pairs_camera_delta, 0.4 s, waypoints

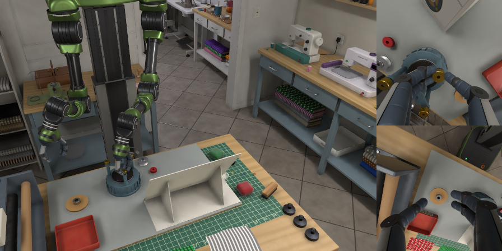R -595 137 1403, 0 83 56, 60 -45 66, 45, tips 0 -32 145, 12 30 146, -12 30 146. L -296 205 1443, 0 83 55, -39 51 -77, 15, tips 0 18 145, 12 -13 146, -12 -16 147. Base. Camera 1971, 0 -83 -55

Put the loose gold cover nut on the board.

R: position x=+0 y=+0 z=+0 grip=+1 thumb thumb_x=+0 thumb_y=+0 thumb_z=+0 index index_x=+0 index_y=+0 index_z=+0 middle middle_x=+0 middle_y=+0 middle_z=+0 | L: position x=-1 y=-5 z=-3 rotation rx=-0.2 ry=-1.1 rz=-0.9 grip=-15 thumb thumb_x=+0 thumb_y=-10 thumb_z=-4 index index_x=+0 index_y=+5 index_z=-2 middle middle_x=+0 middle_y=+10 middle_z=-4 | base forward=+0 left=+0 turn_left=+0.0
